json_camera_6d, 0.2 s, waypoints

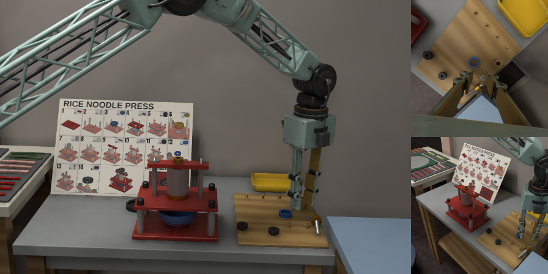R 269 171 1436, -4 96 29, 81 -14 57, 40. Camera 1406, 3 -95 -30
{"arm": {"position": [0.269, 0.171, 1.436], "rotation": [-0.585, -0.258, 0.769, 0.810, -0.144, 0.568], "gripper": 0.040}}

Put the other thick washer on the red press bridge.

{"arm": {"position": [0.292, 0.183, 1.433], "rotation": [-0.342, -0.291, 0.894, 0.939, -0.073, 0.336], "gripper": 0.040}}
